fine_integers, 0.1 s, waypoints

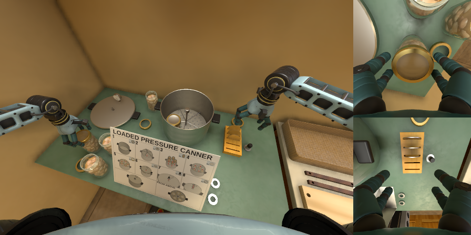R 450 -313 224, 0 0 -100, -28 -96 0, 79, tips 18 -47 131, 19 47 131, -19 47 131, -19 -47 131. L 431 463 129, 0 0 -100, -100 -5 0, 75, tips 19 46 131, 19 -46 131, -19 -46 131, -19 46 131. Base. Head 0 53. Camera 128 1 684, 60 0 -80, 0 -100 0
44966,-31341,22359,31078,-4383,-34,7861,1847,-4741,13138,1857,4740,13125,-1857,4734,13122,-1857,-4733,13125,43141,46293,12895,-22730,21661,-9,7520,1899,4562,13079,1857,-4578,13099,-1857,-4559,13098,-1857,4630,13105,0,0,0,8,9243

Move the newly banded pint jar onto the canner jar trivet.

44965,-31342,22344,31084,-4382,-33,7920,1847,-4803,13136,1857,4774,13122,-1857,4682,13118,-1857,-4681,13121,43092,46282,13070,-26949,16145,16,7533,1899,4527,13080,1857,-4667,13094,-1857,-4693,13089,-1857,4592,13108,-13,-6,-4,-165,9243
